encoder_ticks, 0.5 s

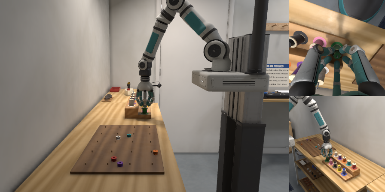R joints 29 34 122 0 24 -81, 437 -210 91, 0 0 -100, 61 79 0, 33, tips 0 -24 147, 23 -8 147, 14 20 147, -15 20 147, -23 -7 147. Torso joints 808. Base. Camera 455 1190 396, -1 -98 -18, -100 1 1
2379,2434,3435,2046,2323,1123,33,0,-24,147,23,-8,147,14,20,147,-15,20,147,-23,-7,147,808,0,0,2048

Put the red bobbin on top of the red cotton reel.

2263,2378,3475,2046,2339,1239,33,0,-25,146,23,-8,146,14,20,146,-14,21,147,-23,-7,146,808,0,0,2048
